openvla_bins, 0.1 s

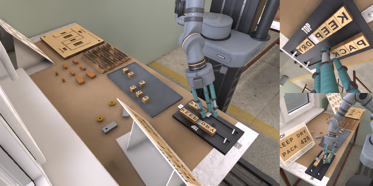R 284 77 824, 34 87 35, -59 -9 80, 39. Base. Camera 1474, -3 -73 -69

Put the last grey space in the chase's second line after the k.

116 118 133 128 129 129 77 128 128 128
